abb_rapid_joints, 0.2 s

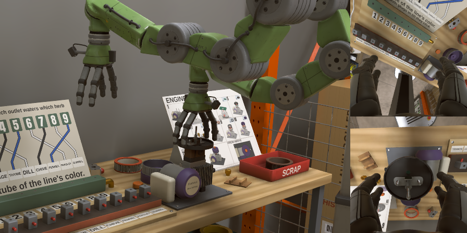R joints 6 -25 64 69 127 139 51, 445 -235 182, -1 0 -100, 34 94 0, 121, tips 18 -69 147, 18 69 146, -18 69 147, -18 -70 147. L joints -15 34 51 25 125 142 -122, 628 51 332, 0 0 -100, 14 -99 0, 126, tips 18 74 147, 18 -74 147, -18 -74 147, -18 74 147. Torso joints 847. Base. Camera -265 1408 635, 42 -88 -21, -90 -44 5
T_ROB_R: MoveAbsJ [5.9,-24.6,63.8,69.2,126.6,139.3,50.8], vmax, fine, tool0;
T_ROB_R: g_MoveTo 121.2;
T_ROB_R: Set_thumb [18.1,-68.6,146.9];
T_ROB_R: Set_index [18.4,68.6,146.5];
T_ROB_R: Set_middle [-18.4,68.9,147.0];
T_ROB_R: Set_ring [-18.4,-69.5,147.0];
T_ROB_L: MoveAbsJ [-15.1,34.0,50.9,25.2,124.5,141.7,-122.0], vmax, fine, tool0;
T_ROB_L: g_MoveTo 126.1;
T_ROB_L: Set_thumb [18.4,74.0,146.6];
T_ROB_L: Set_index [18.4,-74.1,146.5];
T_ROB_L: Set_middle [-18.4,-74.1,146.5];
T_ROB_L: Set_ring [-18.4,74.1,146.5];
Set_torso [847.0];
Set_base [0.0,0.0,0.0];

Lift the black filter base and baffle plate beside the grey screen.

T_ROB_R: MoveAbsJ [5.8,-23.9,61.0,70.1,128.6,136.6,52.8], vmax, fine, tool0;
T_ROB_R: g_MoveTo 121.0;
T_ROB_R: Set_thumb [18.2,-68.5,147.0];
T_ROB_R: Set_index [18.4,68.7,147.3];
T_ROB_R: Set_middle [-18.4,68.9,147.1];
T_ROB_R: Set_ring [-18.4,-69.4,147.1];
Set_base [0.1,0.0,0.0];
